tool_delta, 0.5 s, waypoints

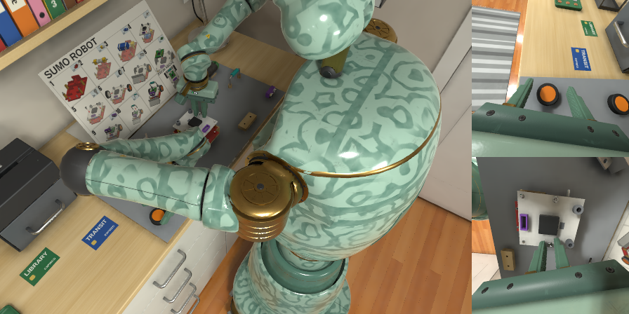R -105 814 745, 0 100 0, -97 0 24, 16. L -206 842 421, -48 70 -52, -72 1 69, 66. Base. Camera 897, 0 82 58, 100 -1 0

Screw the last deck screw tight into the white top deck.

R500500500500500381500 B500500500
